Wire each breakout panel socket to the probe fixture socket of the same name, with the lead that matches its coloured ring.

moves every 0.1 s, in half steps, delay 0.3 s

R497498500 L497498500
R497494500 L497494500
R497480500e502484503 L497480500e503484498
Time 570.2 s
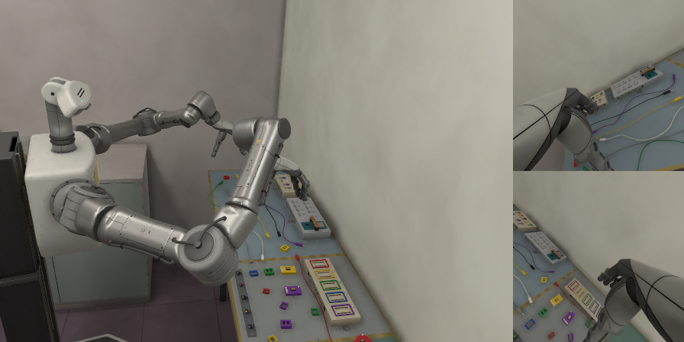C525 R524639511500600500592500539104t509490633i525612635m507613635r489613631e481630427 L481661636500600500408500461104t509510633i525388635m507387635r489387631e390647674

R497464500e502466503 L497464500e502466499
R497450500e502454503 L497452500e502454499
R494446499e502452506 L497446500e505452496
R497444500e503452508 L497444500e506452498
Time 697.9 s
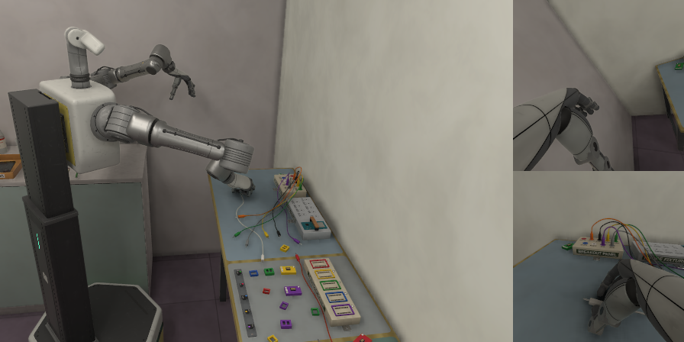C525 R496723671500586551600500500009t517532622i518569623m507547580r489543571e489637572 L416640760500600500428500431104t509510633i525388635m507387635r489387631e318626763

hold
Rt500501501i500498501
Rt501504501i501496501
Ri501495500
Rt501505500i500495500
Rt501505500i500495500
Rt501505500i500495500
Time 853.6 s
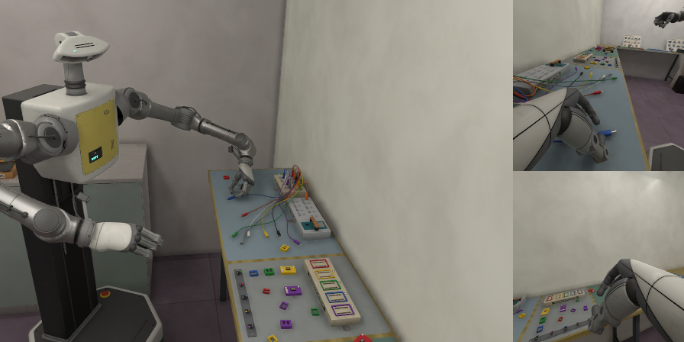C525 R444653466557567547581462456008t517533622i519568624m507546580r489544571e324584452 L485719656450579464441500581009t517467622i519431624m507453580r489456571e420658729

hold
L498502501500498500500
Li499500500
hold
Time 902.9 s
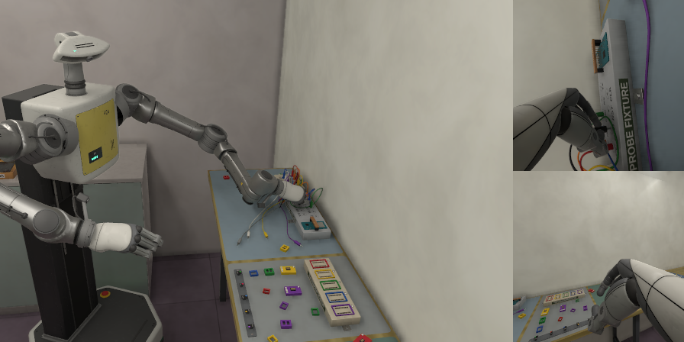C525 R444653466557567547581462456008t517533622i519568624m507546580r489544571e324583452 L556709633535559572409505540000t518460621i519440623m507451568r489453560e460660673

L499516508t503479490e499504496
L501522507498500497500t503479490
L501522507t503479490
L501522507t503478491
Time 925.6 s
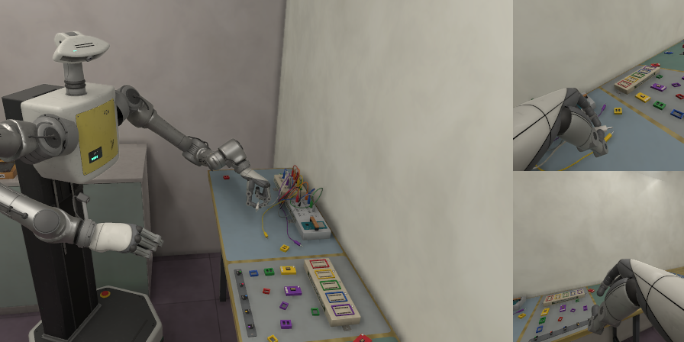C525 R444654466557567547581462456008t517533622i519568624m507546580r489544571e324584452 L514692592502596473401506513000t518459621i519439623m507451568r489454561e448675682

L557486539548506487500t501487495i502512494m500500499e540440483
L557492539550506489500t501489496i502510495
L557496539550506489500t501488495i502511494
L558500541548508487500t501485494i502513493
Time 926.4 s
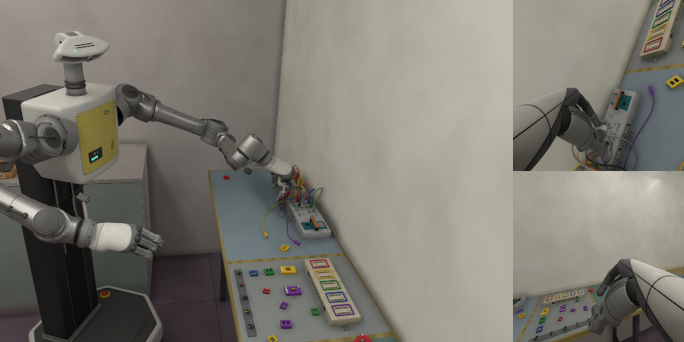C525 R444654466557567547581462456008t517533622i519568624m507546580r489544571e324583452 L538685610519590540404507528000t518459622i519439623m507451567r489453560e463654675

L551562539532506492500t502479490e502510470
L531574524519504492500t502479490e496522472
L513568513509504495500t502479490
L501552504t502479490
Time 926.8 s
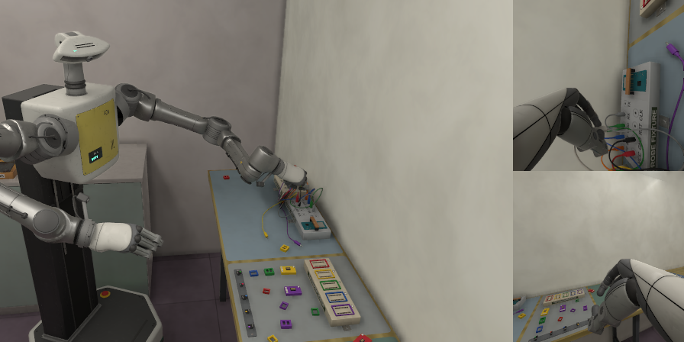C525 R444653466557567547581462456008t517533622i519568624m507546580r489544571e324583452 L554690622528568568406503535000t518459621i520439623m507451568r489453560e465651669

L497534502t502481492i503518490
L497522502t501486494i501512493m500500499
L497514502t501491497i501508497
L497506500t501490497i502510496
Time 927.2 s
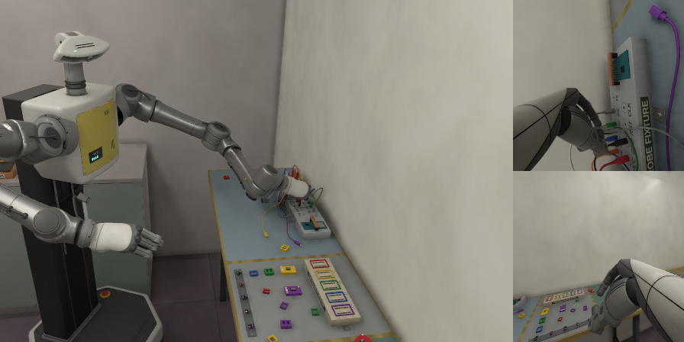C525 R444653466557567547581462456008t517533622i519568624m507546580r489544571e324583452 L558703625531562572407503537000t518459621i520439623m507451568r489453560e464656666

Lt501490497
Lt501490496
Lt501489496m500500501
L498502504
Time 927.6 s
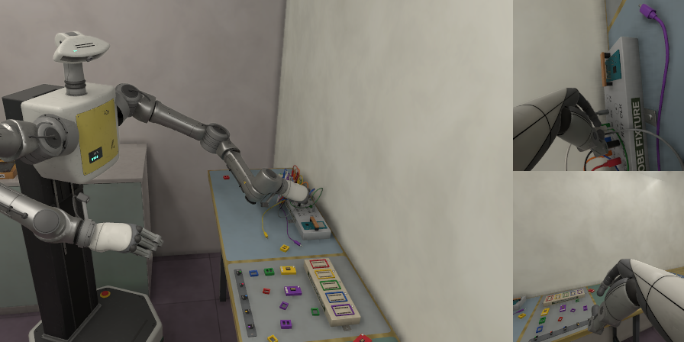C525 R444653466557567547581462456008t517533622i519568624m507546580r489544571e324583452 L558706625531562572407503538000t518460622i519439623m507451567r489453560e463657665

L498510501
L498512501
L498510501
L498508501
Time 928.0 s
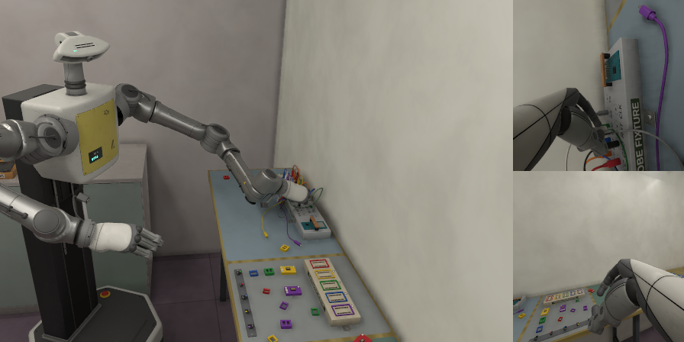C525 R444653466557567547581462456008t517533622i519568624m507546580r489544571e324583452 L558706625531562572407503538000t518459622i519439623m507451568r489453560e463657665

L498506504
L498504504
hold
Lt501487495i502513493
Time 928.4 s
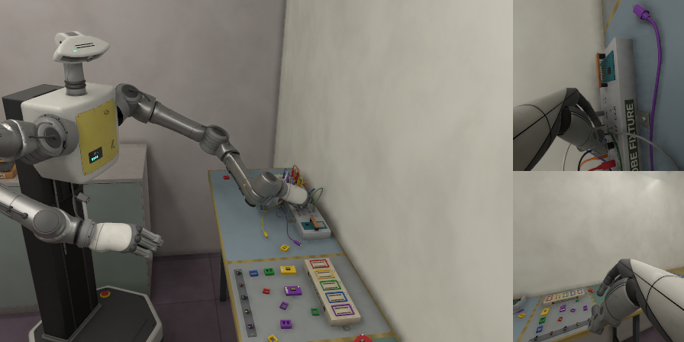C525 R444653466557567547581462456008t517533622i519568624m507546580r489544571e324583452 L558709624531562572407503538000t518459622i519439624m507451568r489453560e463658664

Lt502485494i503515492
Lt502482492i504517490
L498504504t502479491i502520488
L498510507499500498500t503478489i502522486
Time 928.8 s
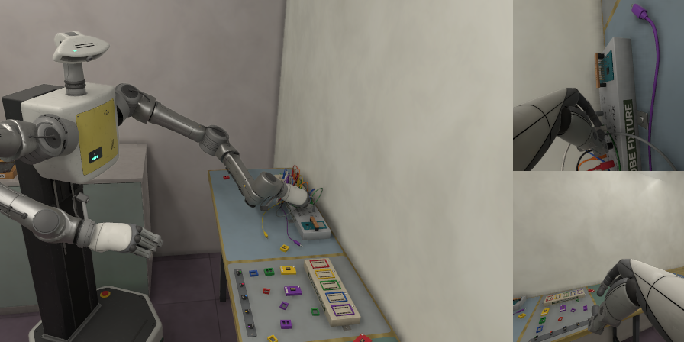C525 R444653466557567547581462456008t517533622i519568624m507546580r489544571e324583452 L558709624531562572407503538000t518459622i519439623m507451568r489453560e463659664

L499512506499500496500t502479490i504520488
L501514507498500494500t502481492i504518490
L501518507498500494500t502479490i504520488
L499524506t503477489i505522486
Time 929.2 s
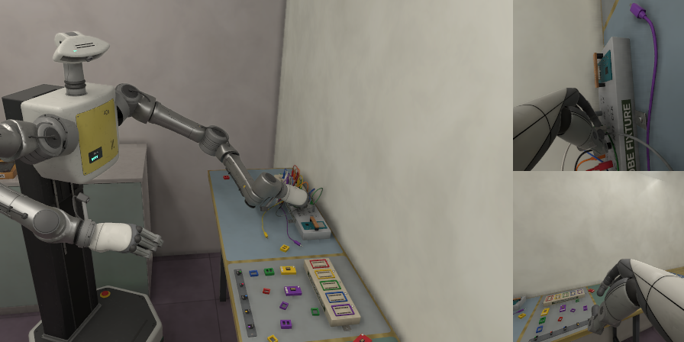C525 R444653466557567547581462456008t517533622i519568624m507546580r489544571e324583452 L558710625532562571407504538000t518459622i519439623m507451568r489453560e462659664

L501526507t503477490i505522487
Lt503477490
L502516509t503477490
Lt503477490
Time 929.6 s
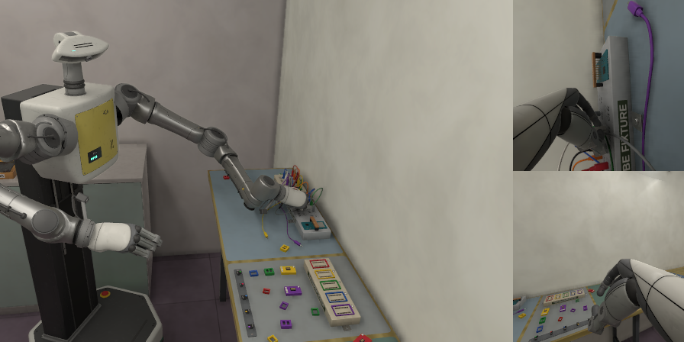C525 R444653466557567548581462456008t517533622i519568624m507546580r489544571e324584452 L558712625534562571408508537000t518459621i519439623m507451568r489453560e461661664

Lt503477490
Lt503477490
Lt503477490
L501514507t503477490
L501516507t503476490
Lt503477490
L499516506t503477490
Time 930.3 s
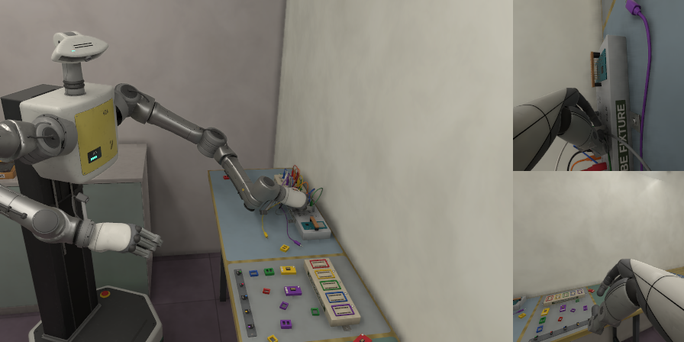C525 R444653466557567548581462456008t517533622i519568624m507546580r489544571e324584451 L558713625534562571408508537000t518460621i519440623m507451568r489453560e461661664

L498510504501500504500t503477490
L498502501501500507500t503477490
L497496500502500506500t503477490
L497494500502500503500t503477489
L497492500t503477489
Lt502481492i504517490m500500499
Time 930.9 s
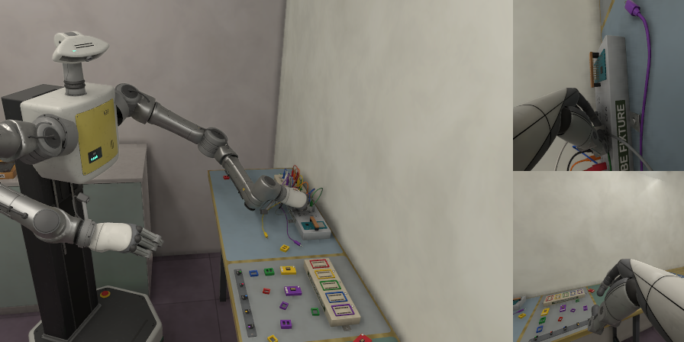C525 R445654466557567547581462456008t517533622i519568624m507546580r489544571e324584452 L558713625532562571407505538000t518459622i519440623m507451568r489453560e462661663

L498494501500500500500t501486494i502513493
Lt501483493i503515491
Lt502481492i504518490
Lt502479490i504520488m500500501
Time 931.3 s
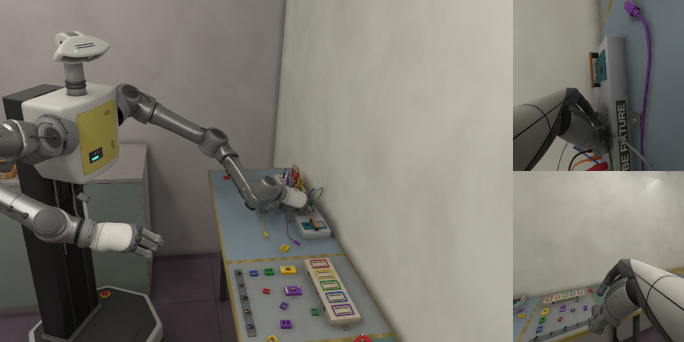C525 R445653466557567547581462456008t517533622i519568624m507546580r489544571e324583452 L558712625532562572407504537000t518459622i519439623m507451567r489453560e462661663

L497498500t502481491i502518489m500500502r500501501
L497500502t501491496i502509495m500501506r500502505
L497502502t500502499i500498499m500502509r500502507
Lt499506500i499495500m499500506r500503508
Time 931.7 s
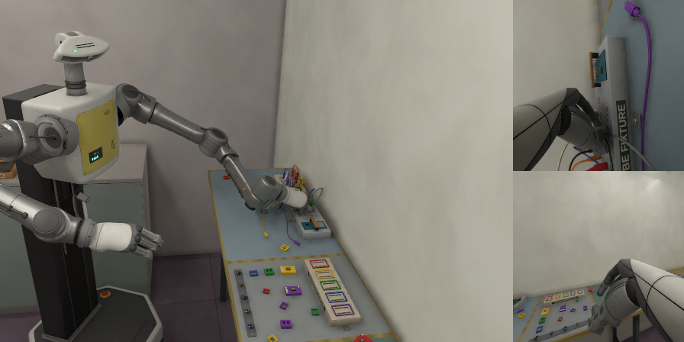C525 R445653466557567547581462456008t517533622i519568624m507546580r489544571e324583452 L558712625532562572407504537000t518459622i519439623m507451567r489453560e462661663

L494484492i499494501m499500506r500502507e507488492
L486454476t499505501i499496501m500501504
L480434462492494496500t500501500i500499500m500501504
L478430456478482492500
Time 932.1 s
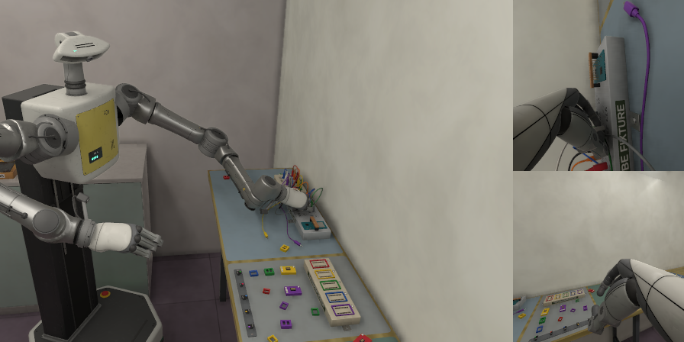C525 R444653466557567547581462456008t517533622i519568624m507546580r489544571e324583452 L557712624532562572407504537003t517463622i519435623m507452576r489457568e462661663

L480432459467474488500t500499500
L485436471460470485500
L487448477458466482500t499502500i499498500
L484462474458466482500e500506474
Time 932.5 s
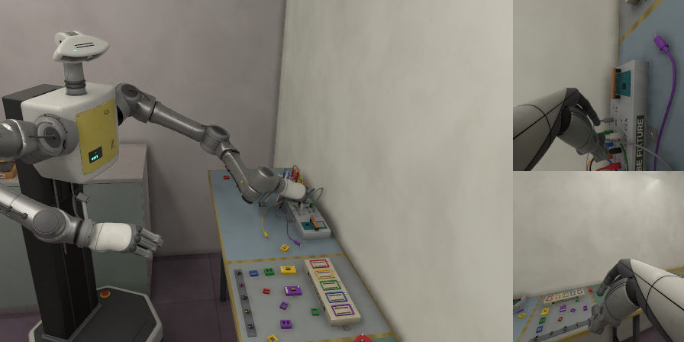C525 R444653466557567548581462456008t517533622i519568624m507546580r489544571e324583452 L553699615529569567405512529006t517465622i519433623m507453580r489457571e464657662

L480478468459468481500e496512470
L479488463459468481500e493520465
L477498465458468482500
L478502466458468482500
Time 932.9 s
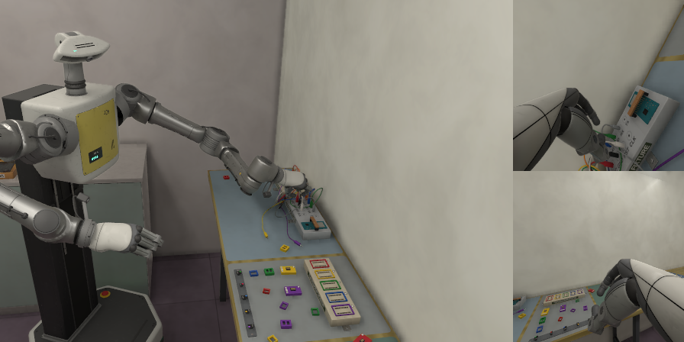C525 R444653466557567547581462456008t517533622i519568624m507546580r489544571e324583452 L550689607524585546405530494009t517467622i518431624m507453581r489457571e463659657

L480504468458468482500
L478508469459466484500
L477512467458466482500
L477518467459468481500
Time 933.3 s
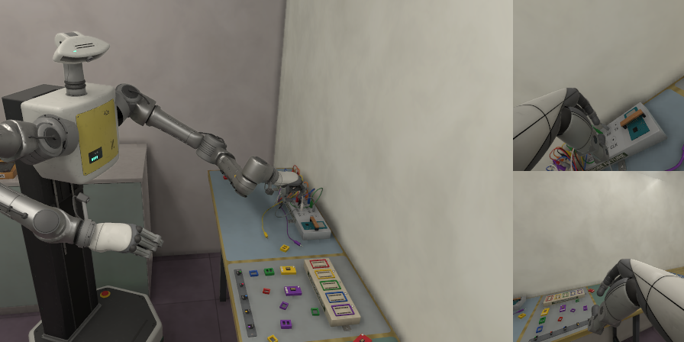C525 R444653466557567547581462456008t517533622i519568624m507546580r489544571e324583452 L546690599527593525413535465009t517467622i518431624m507453581r489457571e461663652

L480522468459468481500
L481528469458468482500
L485536471458468482500e473528466
L489546476459468484500
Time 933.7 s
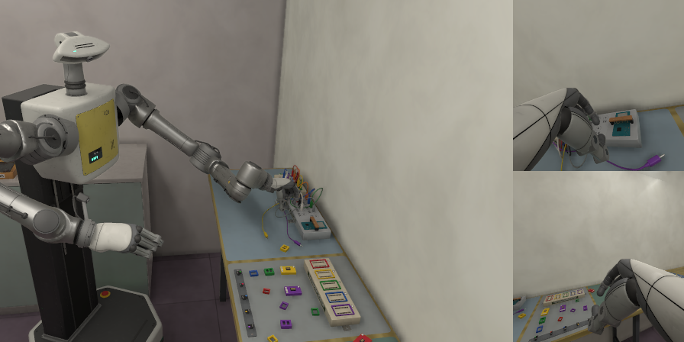C525 R444653466557567547581462456008t517533622i519568624m507546580r489544571e324583452 L542693591536593503430529435009t517467622i518431624m507453581r489457571e456671644

L494552482462470484500
L497558487466474486500
L501556492474482487500
L505554496484488492500
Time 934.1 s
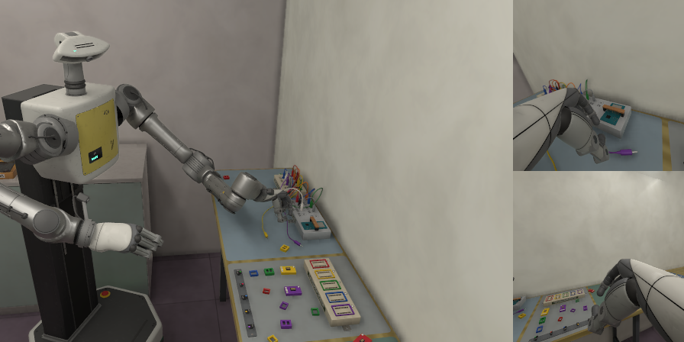C525 R444653466557567547581462456008t517533622i519568624m507546580r489544571e324583452 L540703583550585483454510412009t517467622i518431624m507453581r489457571e447680636

L504542502492494496500
L501518502
hold
hold
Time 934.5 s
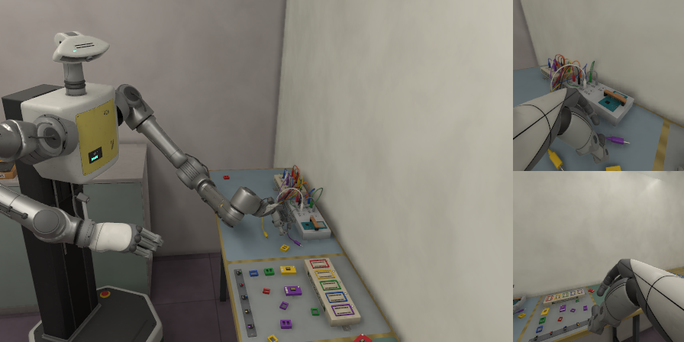C525 R444653466557567547581462456008t517533622i519568624m507546580r489544571e324583452 L541714581557579478464500407009t517467622i518431624m507453581r489457571e444683633

hold
L513502494500498500500
L528508483500494500500t500495499i501505498m500500498r500500499
L534514478500492500500t500499500i500501500m500499500r500499500
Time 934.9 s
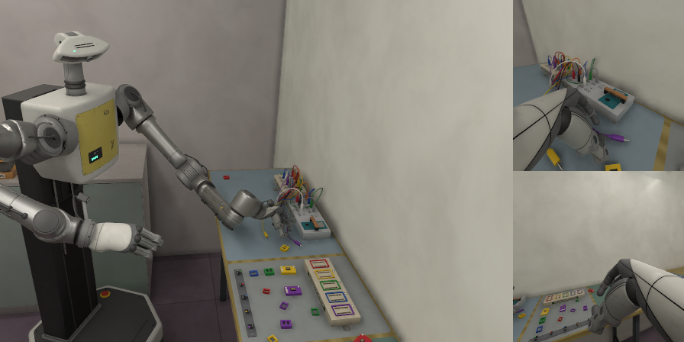C525 R444653466557567547581462456008t517533622i519568624m507546580r489544571e324583452 L541715581558579478464500407009t517467622i518431624m507453581r489457571e443684632

L531516478500494500500t500497499i500503499
L522514485498496501500t500491498i501509497m500500498r500500498
L511512494t500499500i500501500m500500501r500501500
L503510500t499503501i499497502m500500501r500500501
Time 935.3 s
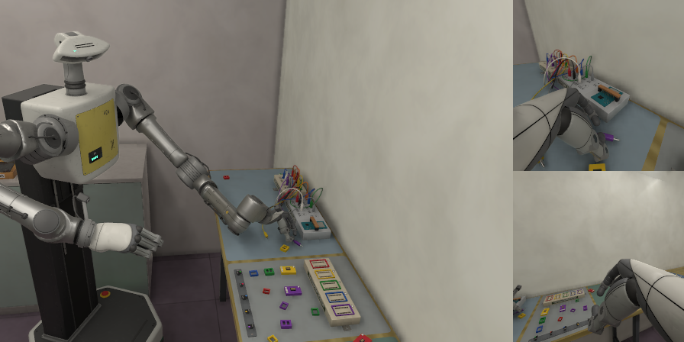C525 R445654466557567547581462456008t517533622i519568624m507546580r489544571e324583452 L547718577558579480468500405006t517465622i518433623m507453580r489456571e445679624

L500506503
hold
L497500502
L497498502
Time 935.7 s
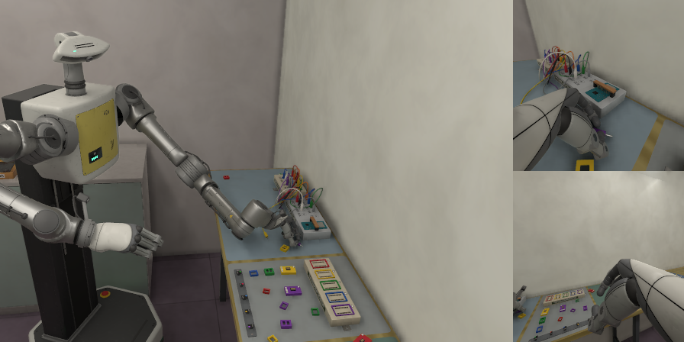C525 R444653466557567547581462456008t517533622i519568624m507546580r489544571e324583452 L550721575558579481469499405004t517464622i518434623m507453580r489457571e446674618

hold
hold
hold
Lt500497500i500504500
Lt501496500i501505500
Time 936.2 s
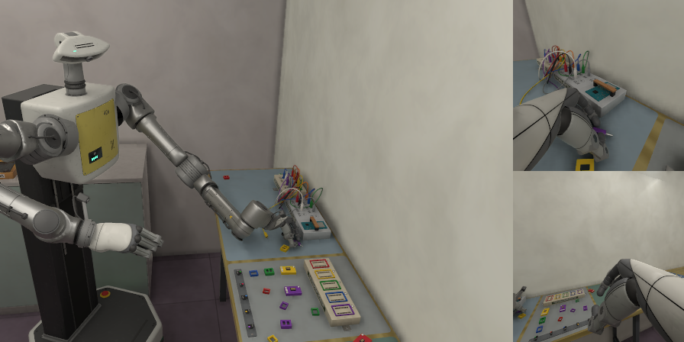C525 R444653466557567547581462456008t517533622i519568624m507546580r489544571e324583452 L550722575558579481469499405006t517465622i518433624m507453580r489456572e446674618

Lt501496500i501505500
Lt501496500i501506499
Lt500500501i500501499
Lt500492497i501508496m500500498r500500498
Lt502485493i503514492m500500496r500500497
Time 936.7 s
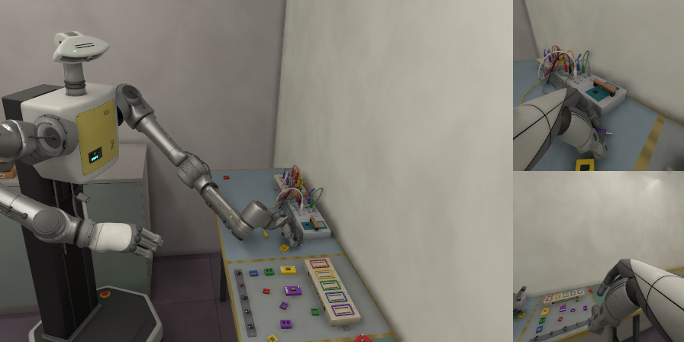C525 R444653466557567547581462456008t517533622i519568624m507546580r489544571e324583452 L550722575558579481469499405000t518461622i519438624m507453580r489456572e446674618

Lt502480490i504518489r500500497
Lt502481491m500500497r500500497
Lt501485494i501514492m500500497r500500497
L497496502500502500500t502484494m500500497r500500497
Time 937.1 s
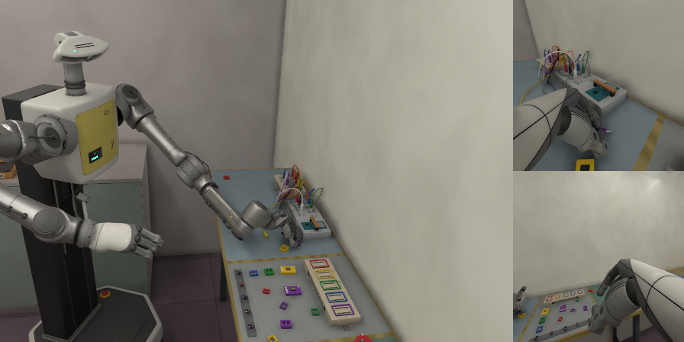C525 R444653466557567547581462456008t517533622i519568624m507546580r489544571e324583452 L550722575558579481469499405000t518460622i522440623m507453577r489456569e446674618

L495488504500504500500t502482493i503517491m500500497r500500497
L492484509500512500500t501488495i500512494m500500497r500499497e504514537
L487484513500524500500t501491496i500510495m500500497r500499497
L484488515500530500500t501489495i502512493m500500497r500499497
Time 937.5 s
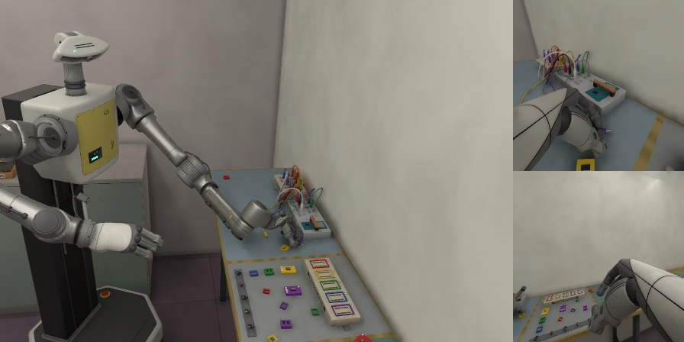C525 R445654466557567548581462456008t517533622i519568624m507546580r489544571e324583452 L549721575558579480467500405000t518459622i521440624m507453573r489456565e446675619

L484494515499530498500t501487494i502514492m500499497
L483498514499532498500t502485493i503516490r500499498
L483498514500532500500t501485493i503515491
L484498515500532500500t502484493i504516490m500499499r500499499
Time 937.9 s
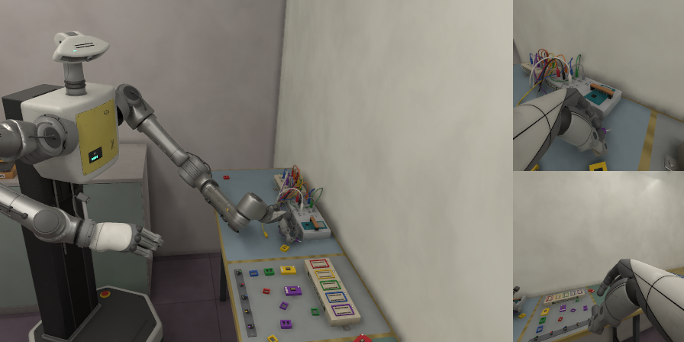C525 R444653466557567548581462456008t517533622i519568624m507546580r489544571e324583452 L547718577554579471452500412000t518459622i519439624m507453569r489455561e446680630

L486498514498532501500t501486494i502515491
L484502512498532501500t502484493i503516490e499506560
L483506514499532498500t501487494i503514492e499504560
L486510511499524498500t501489495i502511493
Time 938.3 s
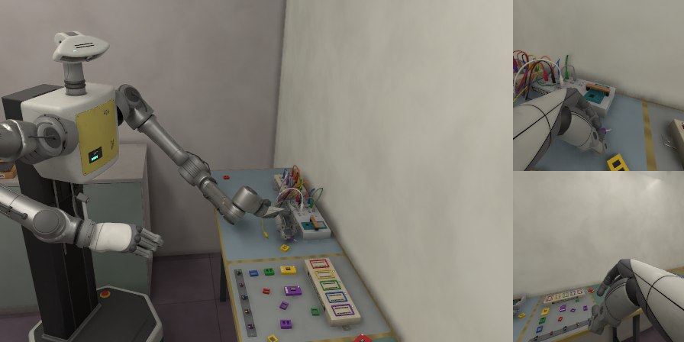C525 R444653466557567548581462456008t517533622i519568624m507546580r489544571e324583452 L543718579544579457430500428000t518459622i519440624m507451567r489454560e443687648

L493514508t501487494i501513492
L497512502t501488495i501512493
Lt501490496i502510495
Lt501489495i502511494
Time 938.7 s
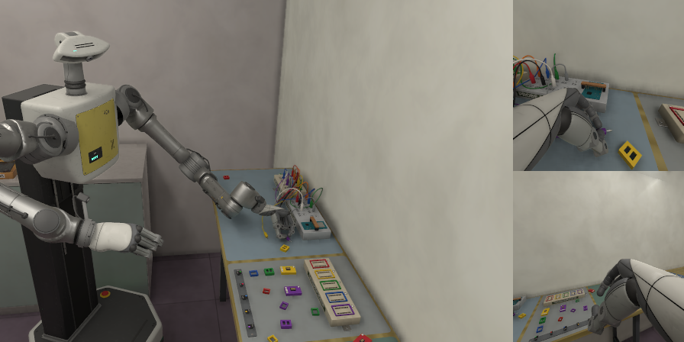C525 R444653466557567547581462456008t517533622i519568624m507546580r489544571e324583452 L540720581537579450419500441000t518459622i520440624m507451567r489454560e443687657

Lt502486494i503513493
Lt502484493i503515492
Lt501492497i501508496
Lt500501500i498500499
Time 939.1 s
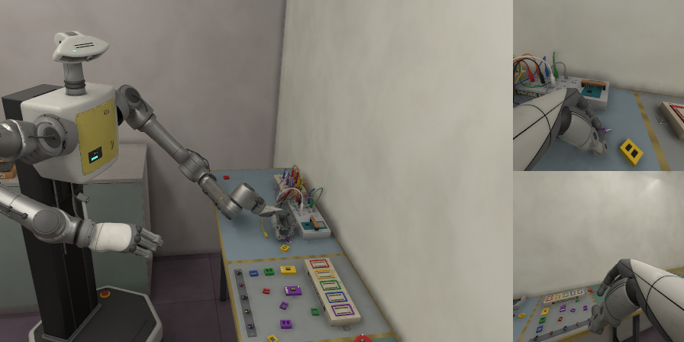C525 R444654466557567547581462456008t517533622i519568624m507546580r489544571e324583452 L540721581537579450419500441000t518460622i519440623m507451567r489454560e442688657

Li499499499
L500502503t500502500
Li500499500
Lt499502500i499498501
